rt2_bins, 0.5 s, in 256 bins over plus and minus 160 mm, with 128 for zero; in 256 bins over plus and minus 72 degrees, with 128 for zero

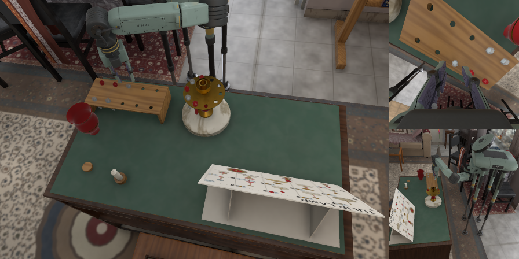R 630 3 150, 0 0 -100, 67 -74 0, 36. Base. Camera 1116 559 920, -41 -25 -88, -37 92 -9

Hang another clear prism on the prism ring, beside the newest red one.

0 129 127 119 129 128 127 179 128 128 128
